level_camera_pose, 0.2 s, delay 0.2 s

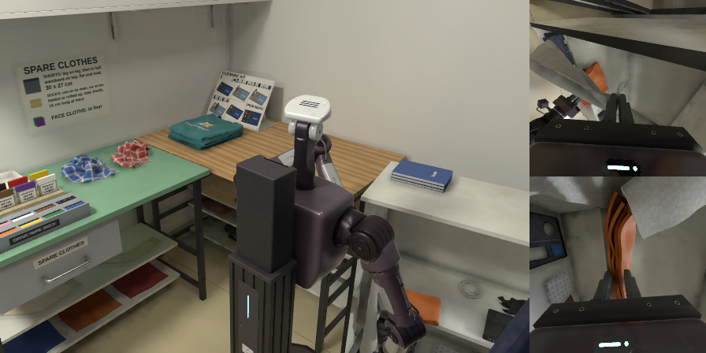R 596 1236 1322, 42 15 89, 6 -99 13, 22. L 415 957 1374, 65 63 43, 42 -77 48, 4. Base. Camera 1661, 1 43 90, 100 -2 0
R649809581542515589506401513022 L604739594565563543542423548004 B500500500

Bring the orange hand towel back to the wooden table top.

R649807580542512590505401511009 L604739594565562543542423548002
